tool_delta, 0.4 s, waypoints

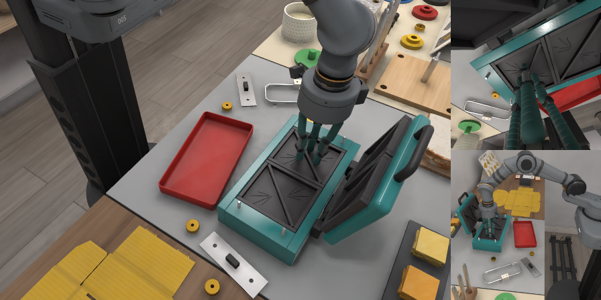R 186 579 479, 0 100 1, -31 1 -95, 27. Base. Camera 647, 1 77 64, 100 -1 0

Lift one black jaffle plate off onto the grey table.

R500500500500500500481
